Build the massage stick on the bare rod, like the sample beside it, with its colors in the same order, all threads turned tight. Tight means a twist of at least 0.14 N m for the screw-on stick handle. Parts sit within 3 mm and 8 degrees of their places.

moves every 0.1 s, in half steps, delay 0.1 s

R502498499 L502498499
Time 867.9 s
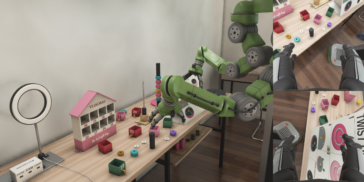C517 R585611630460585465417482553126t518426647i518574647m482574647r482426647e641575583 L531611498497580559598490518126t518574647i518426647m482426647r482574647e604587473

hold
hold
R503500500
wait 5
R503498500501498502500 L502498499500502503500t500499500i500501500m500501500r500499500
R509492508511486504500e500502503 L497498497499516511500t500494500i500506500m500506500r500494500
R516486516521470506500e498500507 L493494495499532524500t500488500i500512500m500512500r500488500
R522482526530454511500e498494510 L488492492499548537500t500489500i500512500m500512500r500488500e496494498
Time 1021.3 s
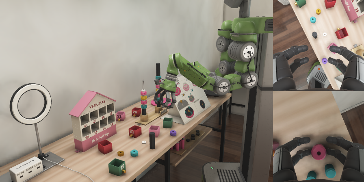C517 R617666796483594530587500549037t518473631i518527631m482527631r482473630e652617705 L531613549469594486458500591052t518534633i518467633m482466633r482534633e614594575

Rt500505498i500493497m500492497r500508497
Rt500505499i500494498m500492498r500508498
Rm500492498
R503496500t500501500r500507498
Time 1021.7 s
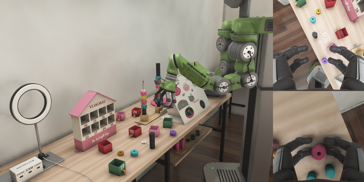C517 R617666796483594530587500549023t518480629i518519628m482526630r482475630e652617705 L531613549469594486458500591052t518534633i518467633m482466633r482534633e614594575

R503490500t500496502i500505503m500499501r500501501
R501480498i500506503m500498501
R498464496
R493450492499498502500m500497499
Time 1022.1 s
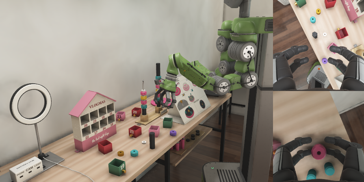C517 R617662796483594530587500549031t518476630i518524630m482527632r482474631e652616705 L531613549469594486458500591052t518534633i518467633m482466633r482534633e614594575

R484428485497494500500t500499500m500497499
R473412473496492499500r500503499
R459400462496488499500m500496498
R446396452494484498500r500504499
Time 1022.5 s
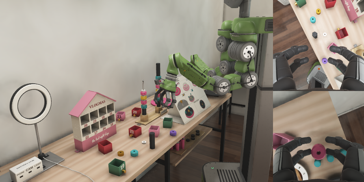C517 R611644791482595527584501555033t518475630i518524630m482526631r482474631e650611706 L531613549469594486458500591052t518534633i518467633m482466633r482534633e614594575

R438396446493482499500
R433402439493482499500
R427408437493480499500m500496498r500505498
R424414435493480499500
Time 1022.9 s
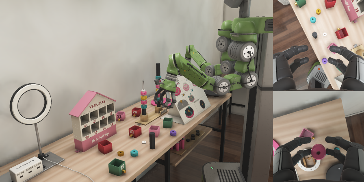C517 R597624778479596520576502565033t518475630i518524630m482526631r482474631e645601707 L531614549469594486458500591052t518534633i518467633m482466633r482534633e614594575

R420418434494480501500m500495498e468434495 Le500502500
R417422431496480499500r500505498
R415428430497480500500r500506498
R412436428497480500500 L501502498
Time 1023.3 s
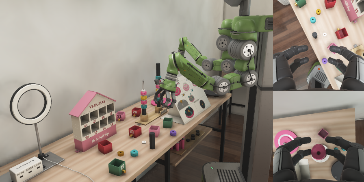C517 R579607764478596515566504575033t518475630i518524630m482526631r482474631e637588706 L531614549469594486458500591052t518534633i518467633m482466633r482534633e614595575

R409440428497480500500
R407444427497480500500
R407450427499482502500m500494498r500506498
R404454424500482503500
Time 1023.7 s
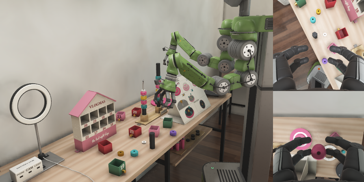C517 R559596748476597510554504584033t518475630i518524630m482526631r482474631e626577705 L531614549469594486458500591052t518534633i518467633m482466633r482534633e614595575

R405458420500482503500
R407462418502480501500r500507498
R408466417502480501500m500493498
R409470412502480501500
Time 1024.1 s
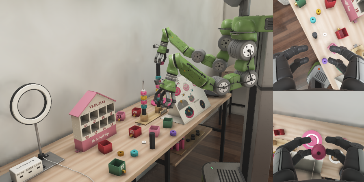C517 R538588731476597508542503591033t518475630i518524630m482526631r482475631e613569701 L531614549469594486458500591052t518534633i518467633m482466633r482534633e614595575

R414474409502480501500
R419476403500480503500r500507498
R425480398502478504500m500492498
R432482393502478504500
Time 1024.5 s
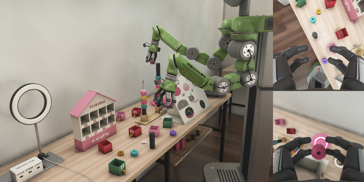C517 R520583710475597505528502596033t518475631i518524630m482526631r482475631e600563693 L531614549469594486458500591052t518534633i518467633m482466633r482534633e614595575

R443486386502478504500
R455488380502476504500
R470492374502476504500r500508497
R484494375499476504500
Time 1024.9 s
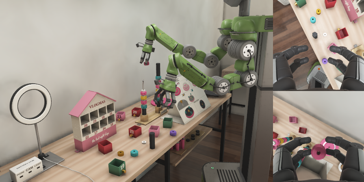C517 R509580684473596502511501599033t518475631i518524630m482525631r482474631e593559682 L531614549469594486458500591052t518534633i518467633m482466633r482534633e614595575

R498498374499476504500
R508500371499476504500m500492497
R517502373501478506500
R522506375501478506500
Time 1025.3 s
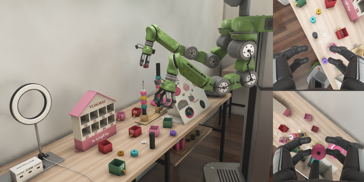C517 R509580659471596498495500600033t518475631i518524630m482525631r482475631e593560672 L531614549469594486458500591052t518534633i518467633m482466633r482534633e614595575

R527510379499480504500m500491497
R527514389499482504500
R522518408499484504500r500509497
R515520430498488503500
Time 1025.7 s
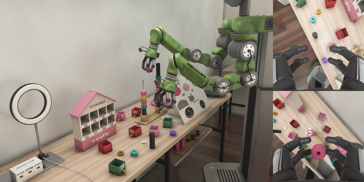C517 R514584632468594494480499598033t518475631i518524630m482525631r482475631e597564658 L531614549469594486458500591052t518534633i518467633m482466633r482534633e614595575

R505518458498492503500m500491496
R499516479
R499508492
hold
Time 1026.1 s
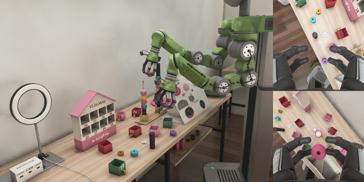C517 R514587625467594492477500597033t518475631i518524630m482525631r482475631e597567655 L531614549469594486458500591052t518534633i518467633m482466633r482534633e614595575

R503498502
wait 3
R502498504m500491496r500510496
R503498505
hold
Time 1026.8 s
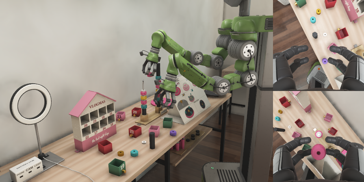C517 R514587625467594492477500597033t518475631i518524630m482525631r482475631e597567655 L531614549469594486458500591052t518534633i518467633m482466633r482534633e614595575

hold
hold
R487500497
R469502494
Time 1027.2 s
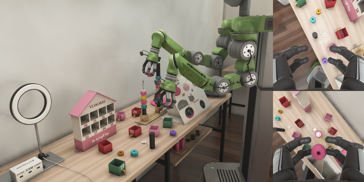C517 R514587625467594492477500597033t518475631i518524630m482525631r482475630e597567655 L531614549469594486458500591052t518534633i518467633m482466633r482534633e614595575

R459504493m500490496
R459506493
R468506495
R480506497r500510496
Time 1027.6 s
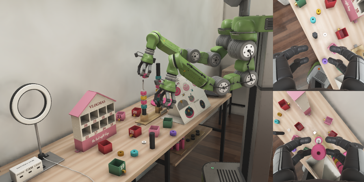C517 R505589623467594492477500597033t518475631i518524630m482525631r482475630e592563654 L530614549469594486458500591052t518534633i518467633m482466633r482534633e614595575

R490508500
R496508502
R502510501
R503512502r500511496
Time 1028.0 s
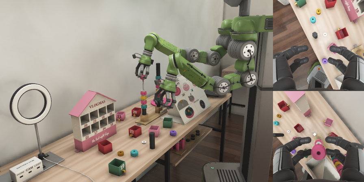C517 R502591623467594492477500597033t518475631i518524630m482525631r482475630e590562654 L531614549469594486458500591052t518534633i518467633m482466633r482534633e614595575

R503514502
R503516502
R503522502
R503530502
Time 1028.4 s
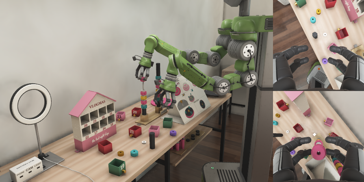C517 R502595623467594492477500597033t518475631i518524630m482525631r482475630e590565654 L531614549469594486458500591052t518534633i518467633m482466633r482534633e614595575

R503538502
R504544501
R503542502m500489496
R502536501
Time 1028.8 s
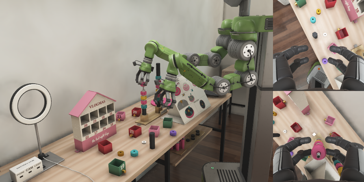C517 R502604623467594492477500597033t518475631i518524630m482525631r482475630e591571654 L531614549469594486458500591052t518534633i518467633m482466633r482534633e614595575

R502524501
R504514501
hold
R503500502
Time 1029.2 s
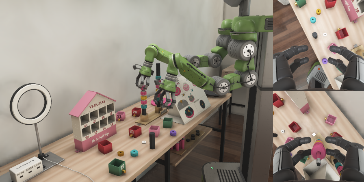C517 R502608623467594492477500597033t518475631i518524630m482525631r482475630e592574654 L531614549469594486458500591052t518534633i518467633m482466633r482534633e614595575

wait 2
Rt500497500i500503500m500492496r500508497
Rt500494500i500507500m500496496r500504497
Ri500506500m500497497r500503498
Rm500498497r500502498
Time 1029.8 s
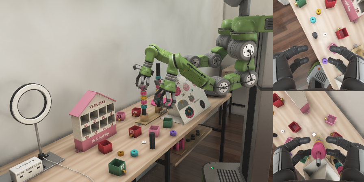C517 R502608623467594492477500597041t518471631i518529631m482526629r482474630e592574654 L531614549469594486458500591052t518534633i518467633m482466633r482534633e614595575

Rm500499498r500501498
Rm500500499r500500499
hold
Rm500501501r500499500
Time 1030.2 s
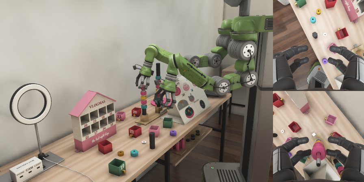C517 R502608623467594492477500597046t518469630i518531631m482527628r482473629e592574654 L531614549469594486458500591052t518534633i518467633m482466633r482534633e614595575

R505494504m500502501r500498501
R510480503m500502501r500498501
R516462505m500503501r500497501
R525438507m500503501
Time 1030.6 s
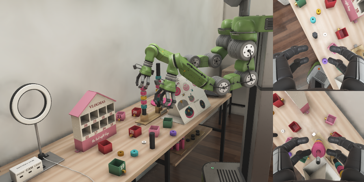C517 R503607623466594492477500597046t518469630i518531631m482528629r482472630e592573654 L531614549469594486458500591052t518534633i518467633m482466633r482534633e614595575

R531420509m500502501r500498501
R535410510
R536408513
R532418515
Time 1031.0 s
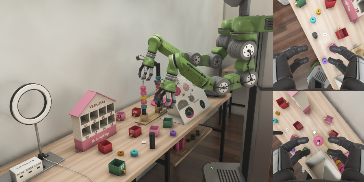C517 R509589625466594492477500597046t518469630i518531631m482531630r482469631e594565655 L531614549469594486458500591052t518534633i518467633m482466633r482534633e614594575

R526434513
R517456511
R511472509
R506486505
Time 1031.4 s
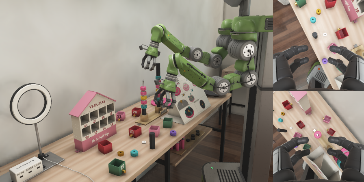C517 R513577627466594492477500597046t518469630i518531631m482531630r482469631e596559656 L531614549469594486458500591052t518534633i518467633m482466633r482534633e614595575

hold
R504498501
hold
L503496502
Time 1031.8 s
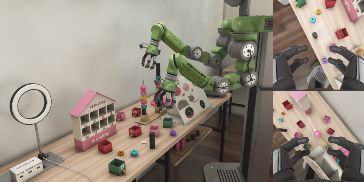C517 R514576627467594492477500597046t518469630i518531631m482531630r482469631e596559656 L531614549469594486458500591052t518534633i518467633m482466633r482534633e614595575

R503490502e497490500 L503488502e498492499
R503474502e497474500 L503474502e498476499
R503458502e497460500 L502458501e497462500
R503448502e496452499 L502448501e496454499
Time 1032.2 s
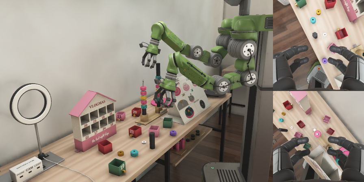C517 R514574627467594492477500597046t518469630i518531631m482531630r482469631e596556656 L531611549469594486458500591052t518534633i518467633m482466633r482534633e614592575

R503444502e496446499 L503444502e496450499
R503448502e497450500 L503448502e498452499
R503454502e497454500 L503452502e498454499
R503456502e497456500 L502454501e498456499
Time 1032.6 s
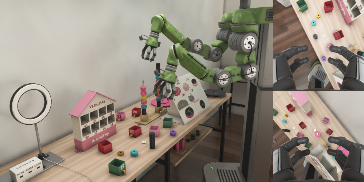C517 R514561627467594492477500597046t518469630i518531631m482531630r482469631e595543656 L531599549469594486458500591052t518534633i518467633m482466633r482534633e614579575

R503458502e497458500 L502456501e498458499
R503468502e497466500 L503468502e500466500
R503482502e497480500 L503484502e502480501
hold
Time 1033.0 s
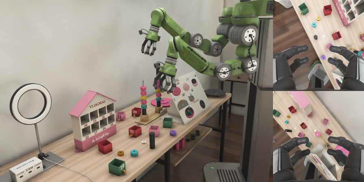C517 R514554627467594492477500597046t518469630i518531631m482531630r482469631e596537656 L531592549469594486458500591052t518534633i518467633m482466633r482534633e614573575

hold
hold
hold
hold
L504496501 B500502500
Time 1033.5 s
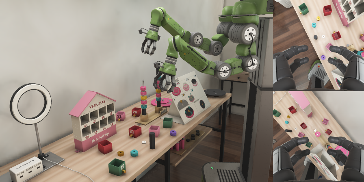C517 R514554627467594492477500597046t518469630i518531631m482531630r482469631e596536656 L530591549469594486458500591052t518534633i518467633m482466633r482534633e614572575

B501505499
B501509498
B502514498
B503518497
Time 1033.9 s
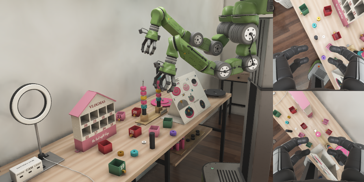C517 R513553626466594492477500597046t518469630i518531631m482531630r482469631e595536654 L530591548469594486459500591052t518534633i518467633m482466633r482534633e614572573

B503522496
B504526495
B504530495
B505534494
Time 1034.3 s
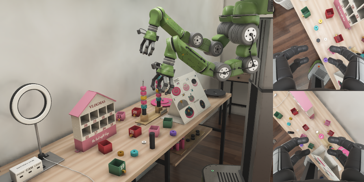C517 R510553618466594493478500598046t518469630i518531631m482531630r482469631e592536643 L526591539469594486460500592052t518534633i518467633m482466633r482534633e609572562

B505537494
B506541493
B506544493
B507547492
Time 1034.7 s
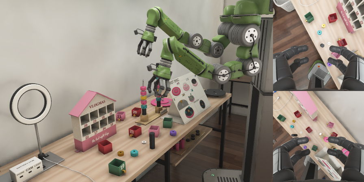C517 R505553605466594493480500598046t518469630i518531631m482531630r482469631e587536628 L519591526468594487462500592052t518534633i518467633m482466633r482534633e603572547

B507550492
B508553491
B508555490
B508556490
